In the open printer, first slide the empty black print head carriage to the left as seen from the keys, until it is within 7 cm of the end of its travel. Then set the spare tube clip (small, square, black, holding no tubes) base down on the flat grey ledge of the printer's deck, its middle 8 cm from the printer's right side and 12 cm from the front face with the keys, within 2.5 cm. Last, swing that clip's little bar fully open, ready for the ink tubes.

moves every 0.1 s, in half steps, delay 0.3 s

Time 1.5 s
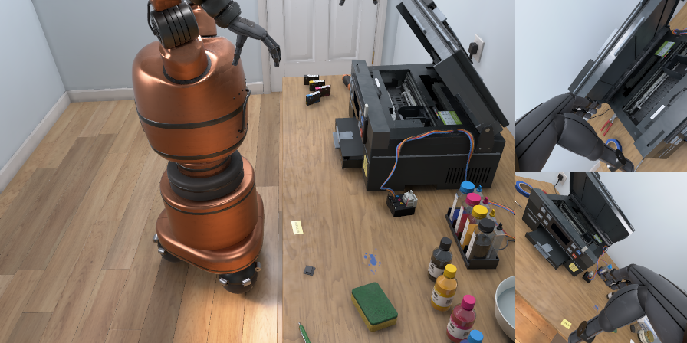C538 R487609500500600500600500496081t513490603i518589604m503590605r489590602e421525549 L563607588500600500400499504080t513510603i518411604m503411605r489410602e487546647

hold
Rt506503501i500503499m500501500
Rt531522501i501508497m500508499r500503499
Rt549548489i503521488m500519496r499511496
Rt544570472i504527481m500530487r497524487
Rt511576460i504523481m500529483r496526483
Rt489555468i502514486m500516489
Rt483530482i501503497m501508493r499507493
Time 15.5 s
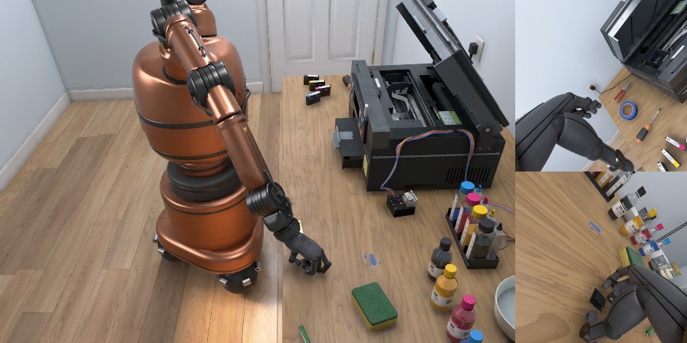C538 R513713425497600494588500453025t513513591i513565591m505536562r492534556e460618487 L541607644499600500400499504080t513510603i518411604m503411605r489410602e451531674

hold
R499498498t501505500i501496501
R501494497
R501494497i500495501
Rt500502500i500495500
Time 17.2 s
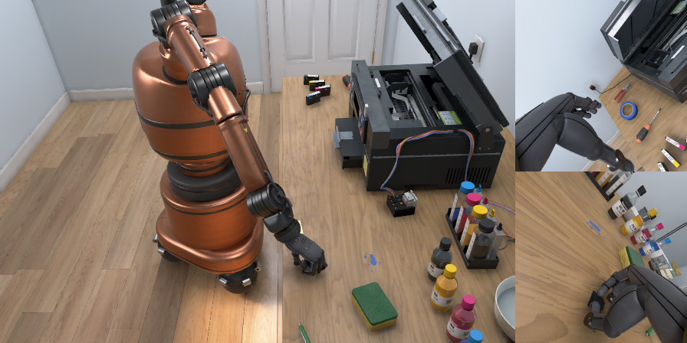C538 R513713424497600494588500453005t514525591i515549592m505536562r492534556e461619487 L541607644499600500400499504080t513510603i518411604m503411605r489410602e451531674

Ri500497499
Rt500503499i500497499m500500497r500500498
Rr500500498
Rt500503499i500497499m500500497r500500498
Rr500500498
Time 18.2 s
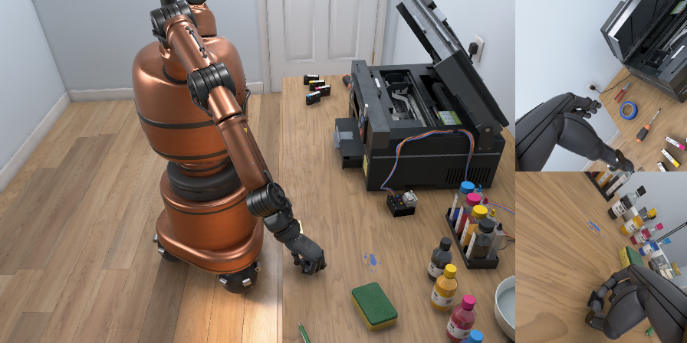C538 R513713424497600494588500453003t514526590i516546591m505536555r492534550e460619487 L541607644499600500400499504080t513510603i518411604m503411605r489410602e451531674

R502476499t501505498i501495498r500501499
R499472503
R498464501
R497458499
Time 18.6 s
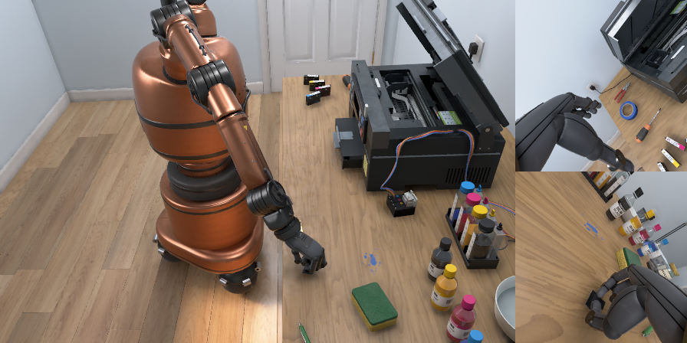C538 R514710424497600494588500453003t514526590i516546591m505537554r492535549e461617487 L541607644499600500400499504080t513510603i518411604m503411605r489410602e451531674

R500470500
R500490500501498502500
hold
R500500500500500500500
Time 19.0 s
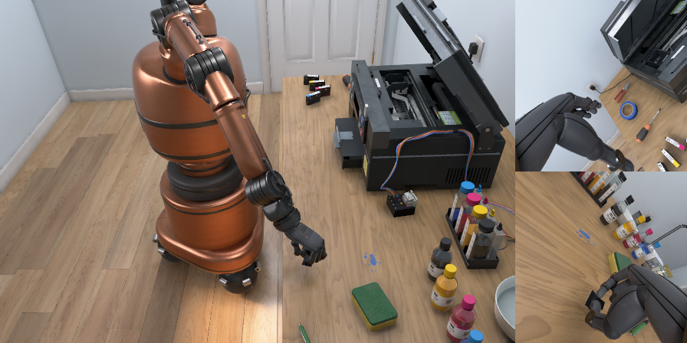C538 R513703424497600494588499453003t514526591i516546592m505537554r492535548e460609486 L541607644499600500400499504080t513510603i518411604m503411605r489410602e451531674

hold
hold
R518464520500498500500
R536430539502494499500
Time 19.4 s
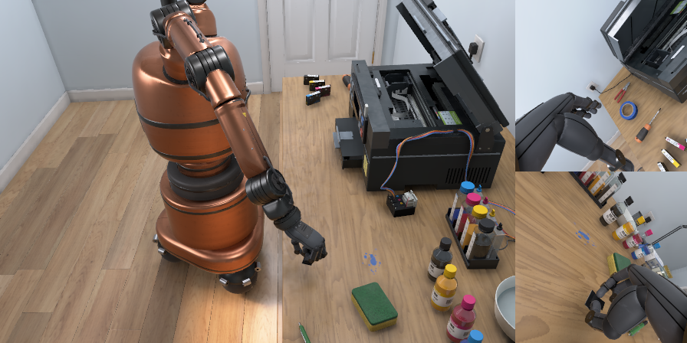C538 R513702424497600494588500453003t514526591i516546592m505537554r492535548e461608486 L541607644499600500400499504080t513510603i518411604m503411605r489410602e451531674

R546410548502492499500t500504498i500496498e512408514
R543414547503494501500m500500501e517416522
R545416546503494501500i501497498r500500501
R547420549502492499500
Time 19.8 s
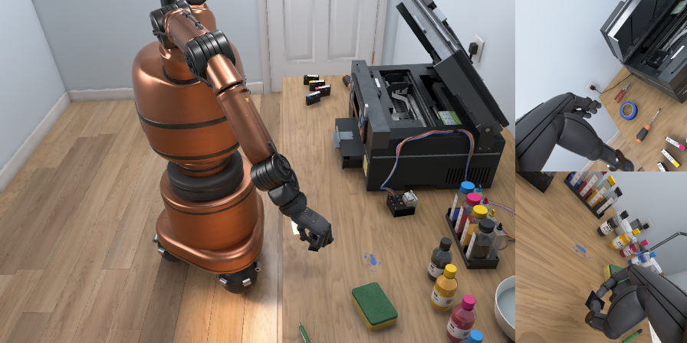C538 R518693429497600494590500456003t514526591i516546592m505537554r492535548e462599486 L541607644499600500400499504080t513510603i518411604m503411605r489410602e451531674

R549426553502492499500m500500501
R553436557503494501500
R559446563503494501500
R565454569500492500500
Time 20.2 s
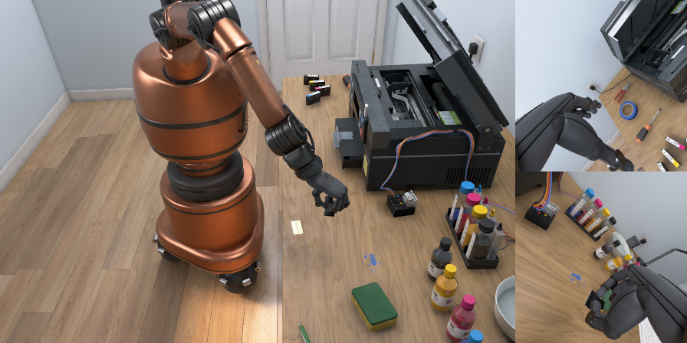C538 R528675440498600495592500461003t514526591i516546592m505537555r492535549e466582492 L541607644499600500400499504080t513510603i518411604m503411605r489410602e450531674

R566458571500492500500
R568460572502494499500e536474546
R568462572503494501500e537478548
R567462573503492501500e543482556
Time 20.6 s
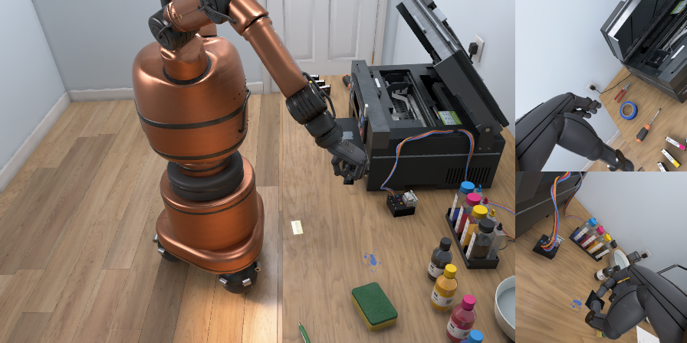C538 R541664454498600496594500466003t514526591i516546591m505537556r492535549e473572501 L541607644499600500400499504080t513510603i518411604m503411605r489410602e450531674

R569462573502492499500e545484562
R568464572502494499500e539490561
R565472569500494500500
R559484568500494500500
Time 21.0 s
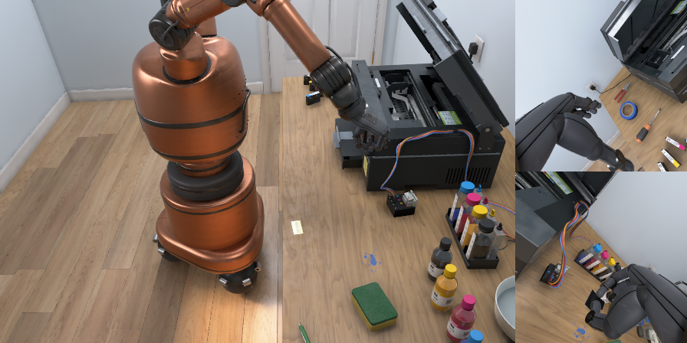C538 R556656469499600498596501470003t514526591i516546591m505537556r492535549e481567512 L541607644499600500400499504080t513510603i518411604m503411605r489410602e451531674

R555496565502494499500
R551506565502494499500
R547516563500494500500
R546520561500494500500
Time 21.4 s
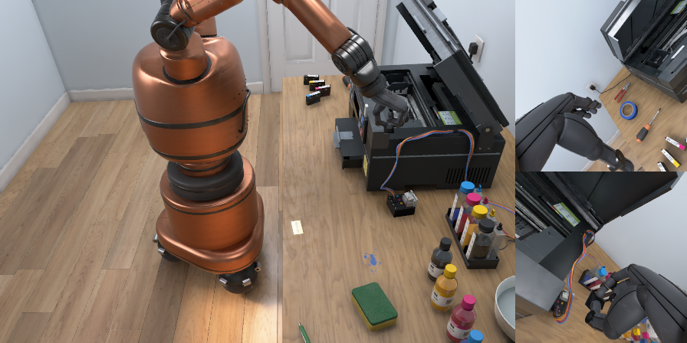C538 R569651484499600498597500475003t514526591i516546591m505537556r492535549e490566524 L541607644499600500400499504080t513510603i518411604m503411605r489410602e451531674

R545522559502496499500
R546522561502496499500
R546522561502494499500
R543520556
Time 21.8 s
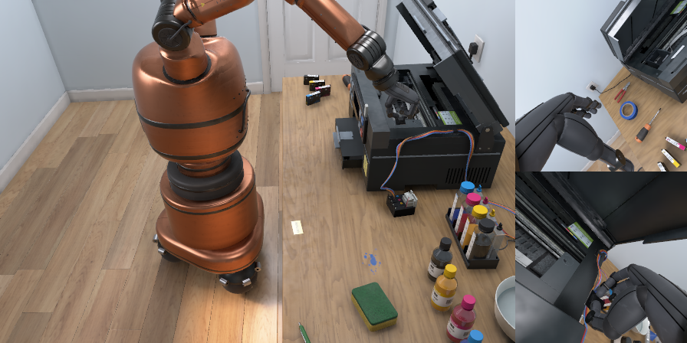C538 R580655497499600499598501479003t514526591i516546591m505537556r492535549e496570532 L541607644499600500400499504080t513510603i518411604m503411605r489410602e451531674

R526514534499498498500
R510504513499498498500
hold
hold
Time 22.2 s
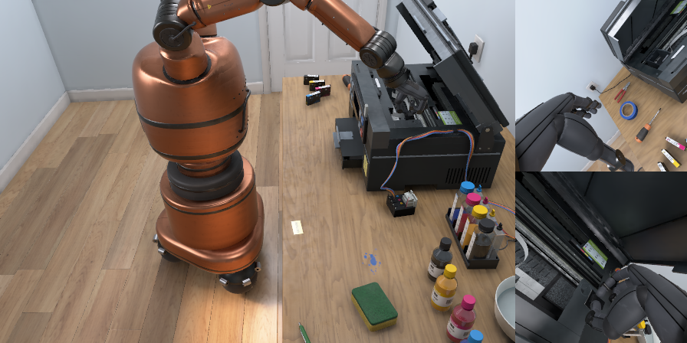C538 R589659510499600500598501482003t514526591i516546591m505537556r492535549e502578540 L541607644499600500400499504080t513510603i518411604m503411605r489410602e451531674

hold
hold
R497508499491500500500
R496516498485500502500
R498518501488500502500
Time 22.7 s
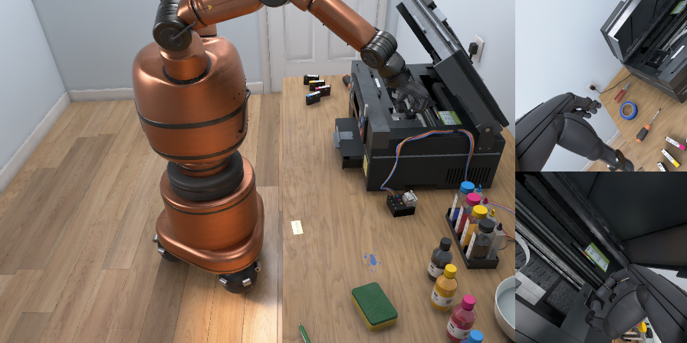C538 R590660510500600500598500483003t514526591i516546591m505537556r492535549e503579541 L541607644499600500400499504080t513510603i518411604m503411605r489410602e451531674

R498518501t501504499i500497499m500500501r500500501
R500512500
R499506498
R500504500
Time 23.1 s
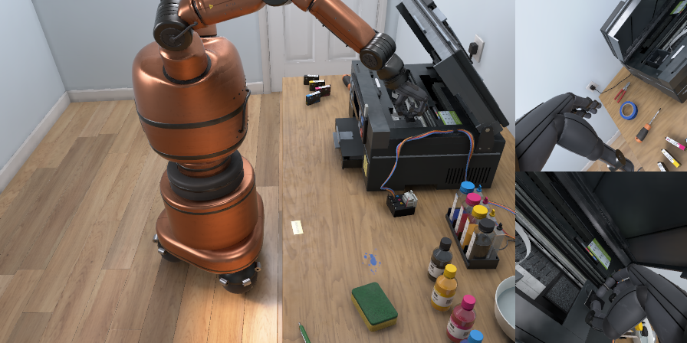C538 R589662510499600492598500482003t514526591i516546591m505537556r492535549e504580544 L541607644499600500400499504080t513510603i518411604m503411605r489410602e451531674

R498504501
hold
R500502500
R500502500
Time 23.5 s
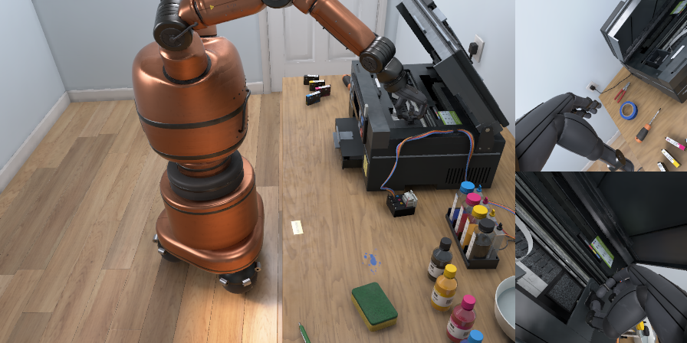C538 R589664510499600492598500482002t514526591i516546592m505537556r492535550e504581544 L541607644499600500400499504080t513510603i518411604m503411605r489410602e451531674

R500504500
hold
hold
R498504501
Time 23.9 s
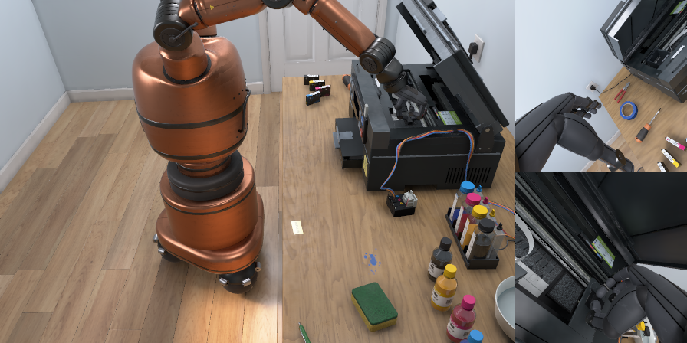C538 R589665510499600492598500482002t514526591i516546592m505537556r492535550e504582544 L541607644499600500400499504080t513510603i518411604m503411605r489410602e451531674

hold
hold
hold
hold
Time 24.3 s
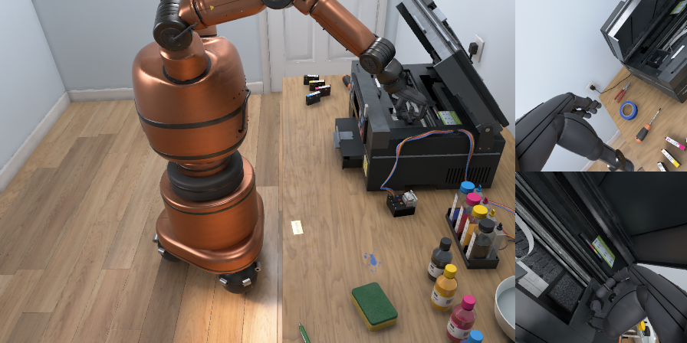C538 R589665510499600492598500482002t514526591i516546592m505537556r492535550e504582544 L541607644499600500400499504080t513510603i518411604m503411605r489410602e451531674

Rt500502499i500498499
R500502500t500501500i500499500
Rt500498500i500502500
Rt500495501i500505500
R498500501t500492501i499510499m500500502r500500501
R499498498502500499500t500496500m500499503r500499503
R499496494509500500500t500501499i499505500m500500504r500499504
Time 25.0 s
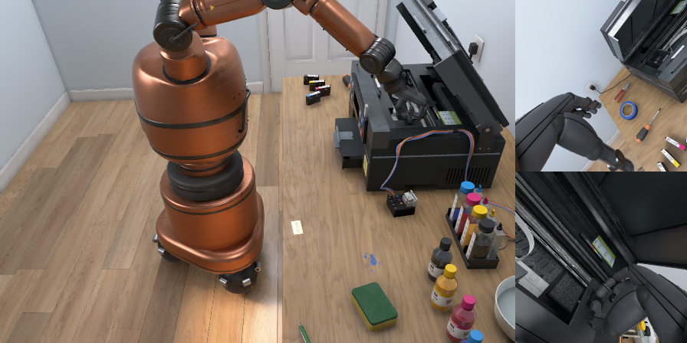C538 R589665510499600492598500482004t514526591i516547592m505537556r492535550e504582544 L541607644499600500400499504080t513510603i518411604m503411605r489410602e451531674

R498498488515500498500m500500504
R499498489512500498500r500499502
hold
Rr500500501
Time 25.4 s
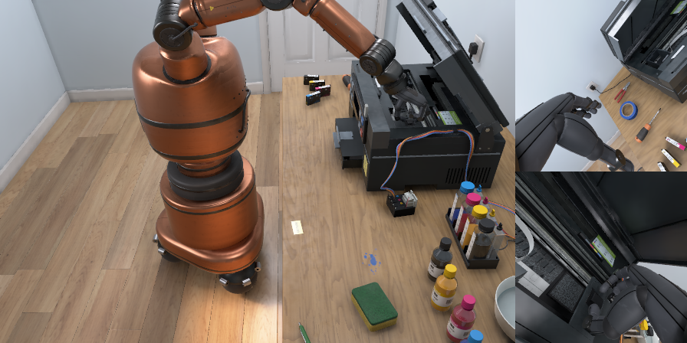C538 R589665509499600496598500482012t514522591i515556592m505537560r492534553e504582542 L541607644499600500400499504080t513510603i518411604m503411605r489410602e451531674

hold
hold
hold
R497502499500504500500t500504500i500495500
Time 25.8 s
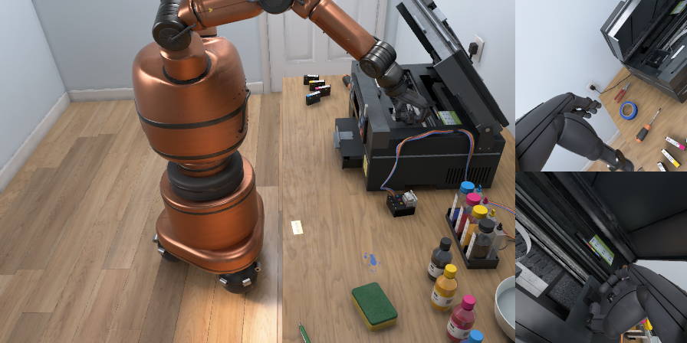C538 R589665508500600500598500482010t514523590i514556592m505537562r492534555e503583539 L541607644499600500400499504080t513510603i518411604m503411605r489410602e451531674

R497504499500506500500
R498504501i501495500
Ri501494500
Rt501502500
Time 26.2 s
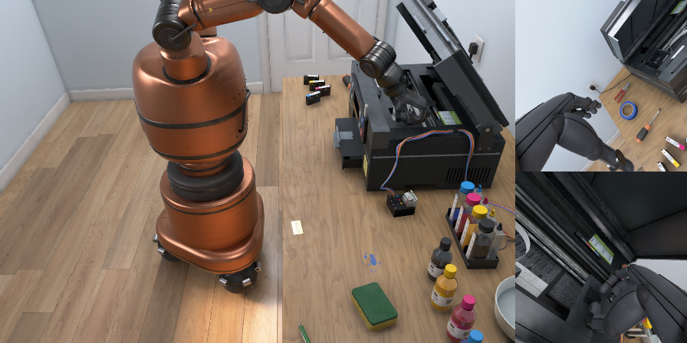C538 R589665508500600500598500481008t514525590i515554592m505537562r492534555e503582539 L541607644499600500400499504080t513510603i518411604m503411605r489410602e451531674

Rt500499500i500498499
Rt500499499m500500498r500500498
Rt500502499i500497498m500500497
Rr500500497
Rm500500497
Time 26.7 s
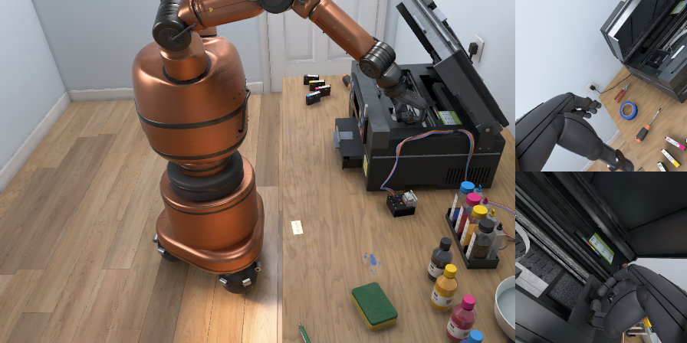C538 R589666508500600500598500480004t514526590i515549592m505537562r492534555e504583539 L541607644499600500400499504080t513510603i518411604m503411605r489410602e451531674

Rr500500498
hold
Rr500501499
hold
hold
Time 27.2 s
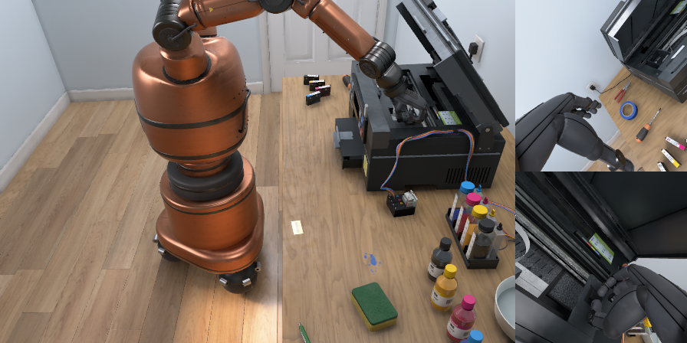C538 R589666508500600500598500480002t514527590i515548591m505537557r492534552e504583539 L541607644499600500400499504080t513510603i518411604m503411605r489410602e451531674

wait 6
R498496501
R498492501
R500488500
R500486500
R500482500i501497499
R499482498t500502499
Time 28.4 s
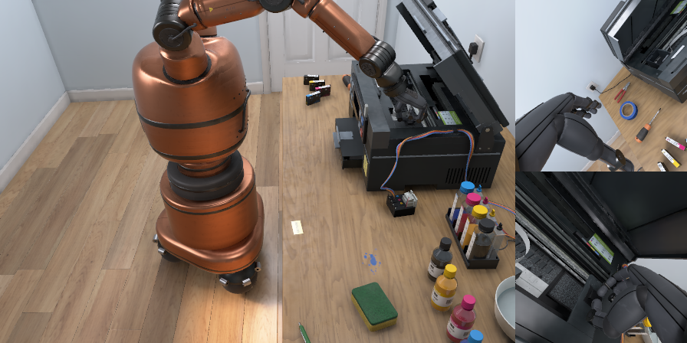C538 R589665508500600500598500480002t514528590i515548592m505537557r492535551e504582540 L541607644499600500400499504080t513510603i518411604m503411605r489410602e451531674

R499482498
R499484498
R497490495
R497498490i500498499
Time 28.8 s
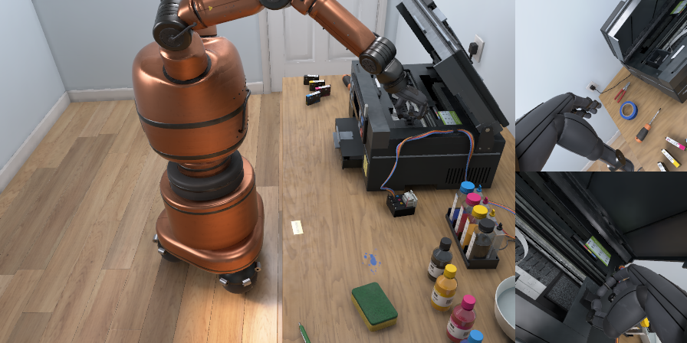C538 R589662508500600500598500480002t514528590i516548592m505537557r492535551e503580540 L541607644499600500400499504080t513510603i518411604m503411605r489410602e451531674

R498506488t501501500
R499510489t500500501i499501500m500500505r500499504
R499508494t500501500i499500500m500500503r500499503
Rt500502501i500502501m500500502r500499504
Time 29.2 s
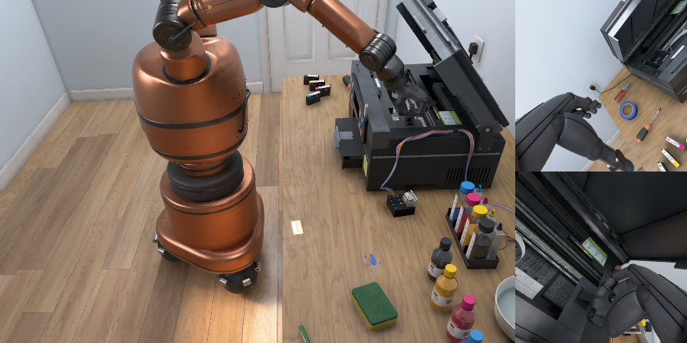C538 R588660507500600500598500480000t514530589i516545591m505537557r492535551e503579540 L541607644499600500400499504080t513510603i518411604m503411605r489410602e451531674

Ri500501501m500500502
hold
R498502501
R498508501
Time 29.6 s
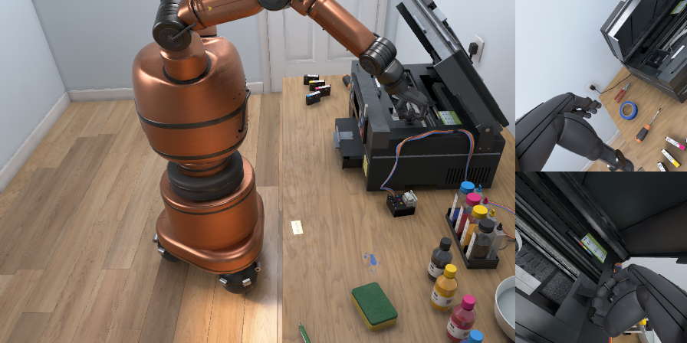C538 R588662506500600500598500480000t515531590i516546591m505537560r492534555e503581539 L541607644499600500400499504080t513510603i518411604m503411605r489410602e451531674

R498512501
hold
R500502500
hold
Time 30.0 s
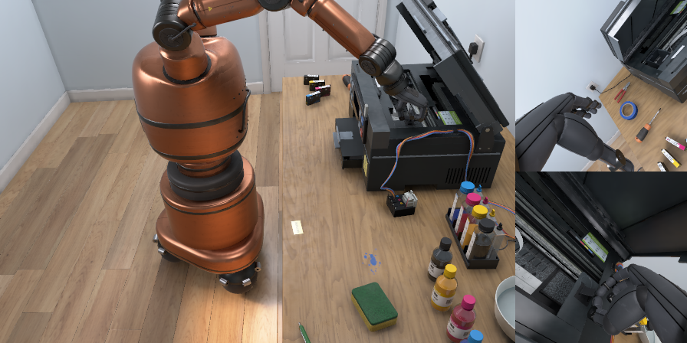C538 R588663506500600500598500480000t515532590i516547592m505536562r492534556e503581539 L541607644499600500400499504080t513510603i518411604m503411605r489410602e451531674

hold
R499500505
R500500512
R501498513
R501496511
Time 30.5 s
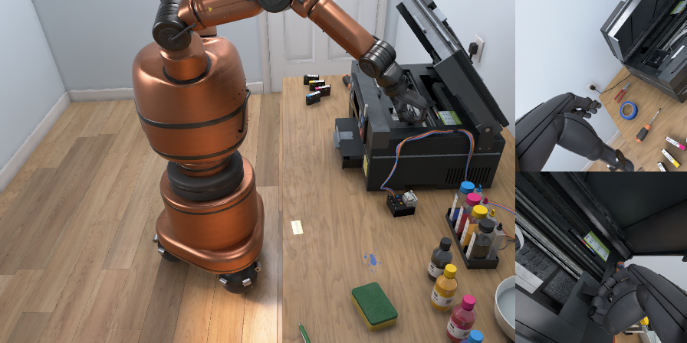C538 R588664506500600500598500480000t515532590i516547592m505536562r492534556e503582539 L541607644499600500400499504080t513510603i518411604m503411605r489410602e451531674

R502496508
R502496508
R499498507
R499498505
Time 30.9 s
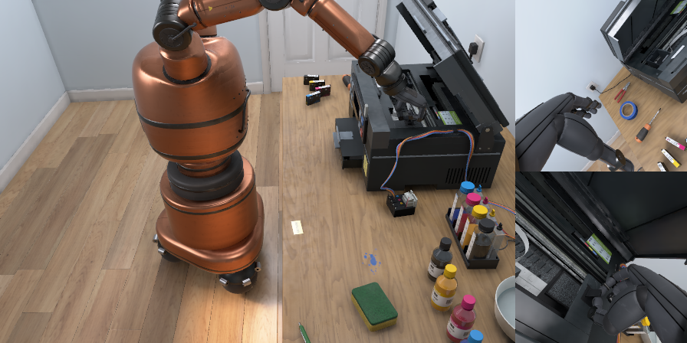C538 R588664508500600500598500480000t515532590i516547592m505536562r492534556e503581540 L541607644499600500400499504080t513510603i518411604m503411605r489410602e451531674

hold
hold
hold
R500496496t500487500i498512500
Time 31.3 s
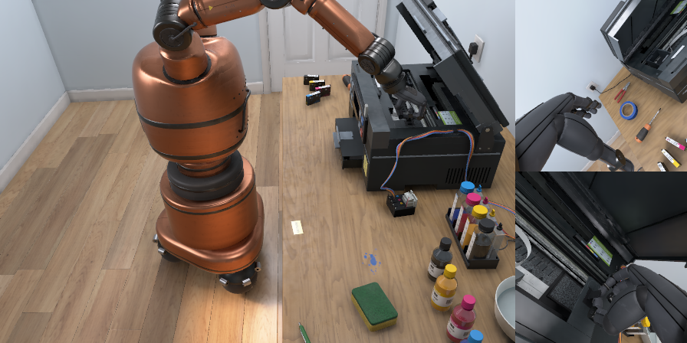C538 R588663509500600500598500480000t514532590i516547592m505536562r492534556e503580541 L541607644499600500400499504080t513510603i518411604m503411605r489410602e451531674

R499492489t500480500i498516500
R498484488
R498474488t499492500
R498466492t499500500
R495464496t500502500
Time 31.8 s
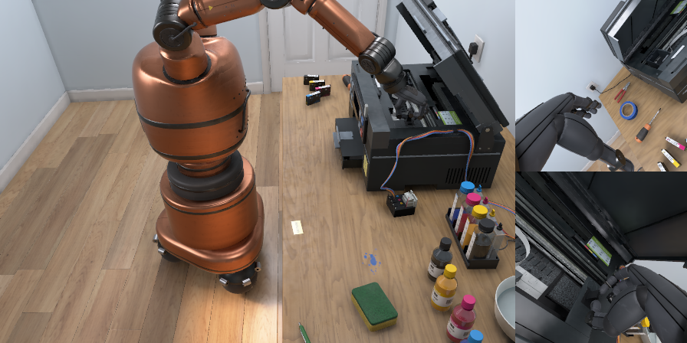C538 R588663508500600500598500480011t514522591i514556592m505536562r492534556e503580540 L541607644499600500400499504080t513510603i518411604m503411605r489410602e451531674

R487462501t500502500
R476462502
R469460502
R462460501
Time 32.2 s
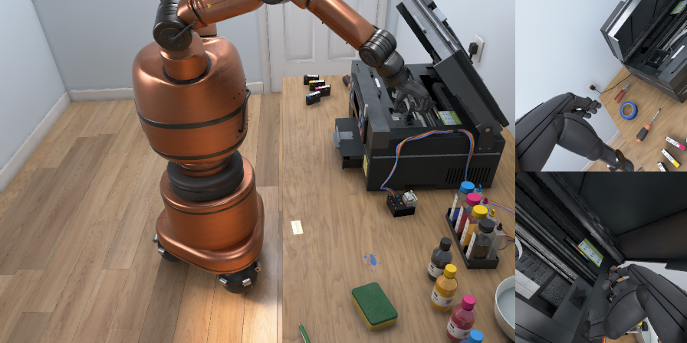C538 R588657507500600500598500480022t513515591i514563592m505536562r492534556e502577541 L541607644499600500400499504080t513510603i518411604m503411605r489410602e451531674

R460460502
R460462502e467450494
R473476501
hold
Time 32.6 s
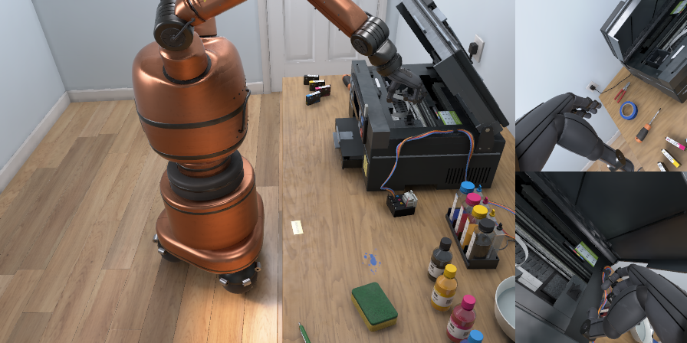C538 R581648507500600500598500480021t514516591i514563592m505536562r492534556e497566541 L541607644499600500400499504080t513510603i518411604m503411605r489410602e451531674

hold
hold
hold
hold
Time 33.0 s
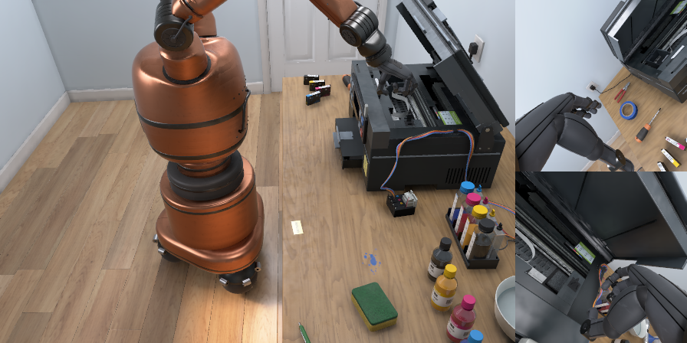C538 R576643507500600500598500480021t514516591i514563592m505536562r492534556e492559540 L541607644499600500400499504080t513510603i518411604m503411605r489410602e450531674

hold
hold
hold
hold
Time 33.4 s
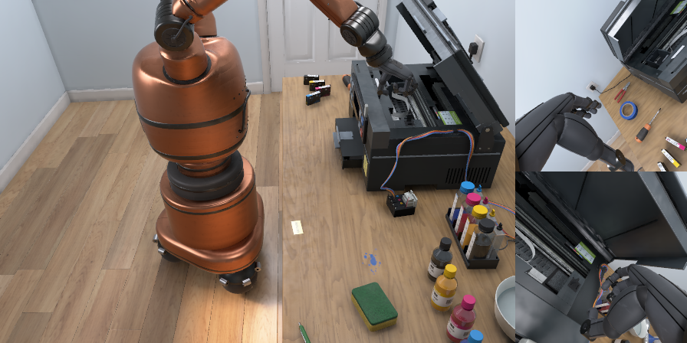C538 R576643507500600500598500480021t514516591i514563592m505536562r492534556e492559541 L541607644499600500400499504080t513510603i518411604m503411605r489410602e450531674

hold
hold
hold
hold
